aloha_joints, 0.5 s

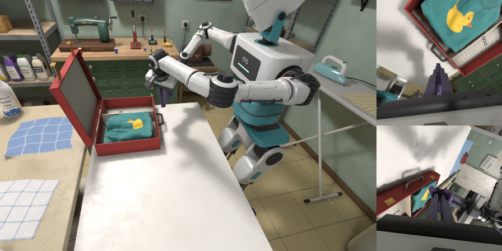R joints 94 78 -116 126 150 -6 172, 463 -133 178, 52 78 -34, -15 48 87, 9. L joints 93 4 -90 67 -72 78 117, 483 -97 154, -12 -33 -94, 83 -55 9, 10. Torso joints 345. Base. Camera 618 729 681, -24 -74 -63, -96 26 7
[1.631, 0.077, -1.574, 1.175, -1.251, 1.355, 2.041, 0.08, 1.632, 1.361, -2.020, 2.203, 2.623, -0.109, 2.996, 0.07, 0.345, 0.000, 0.000, 0.000]

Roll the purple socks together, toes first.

[1.631, 0.078, -1.574, 1.175, -1.251, 1.355, 2.041, 0.06, 1.655, 1.387, -2.036, 2.215, 2.611, -0.126, 3.006, 0.07, 0.345, 0.000, 0.000, 0.000]
